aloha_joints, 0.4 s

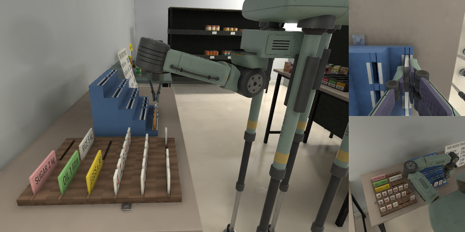R joints -19 105 87 115 75 87 -6, 562 -280 54, 0 0 -100, -100 0 0, 5. Torso joints 598. Base. Camera 540 790 400, -6 -92 -38, -100 6 3
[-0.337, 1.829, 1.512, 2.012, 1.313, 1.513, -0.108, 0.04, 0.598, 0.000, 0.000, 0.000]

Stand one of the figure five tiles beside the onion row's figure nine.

[-0.336, 1.817, 1.532, 2.021, 1.333, 1.498, -0.114, 0.00, 0.598, 0.000, 0.000, 0.000]
